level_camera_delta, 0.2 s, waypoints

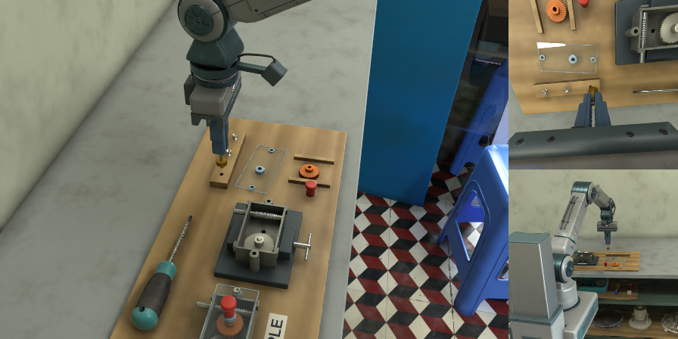R -59 526 646, 0 100 -1, -21 -1 -98, 5. Camera 1438, -1 67 74, 100 1 0

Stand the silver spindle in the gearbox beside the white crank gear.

R521476461500500500496
